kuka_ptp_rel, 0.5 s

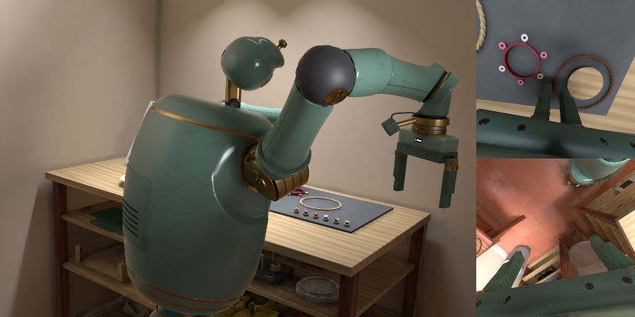R joints 38 136 -15 122 164 -98 42, 324 -422 278, 0 0 -100, 0 100 0, 110. L joints 107 49 -104 47 130 -100 49, 615 501 66, 0 0 -100, -36 93 0, 15. Torso joints 219. Base. Camera -490 -1164 565, 46 86 -22, 88 -47 5

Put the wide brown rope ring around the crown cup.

R: PTP_REL {A1 -0.07, A2 0.01, A3 0.06, A4 -0.01, A5 0.01, A6 0.01, A7 0.02}
L: PTP_REL {A1 -3.11, A2 -0.27, A3 0.62, A4 -0.76, A5 -1.63, A6 3.37, A7 -1.93}
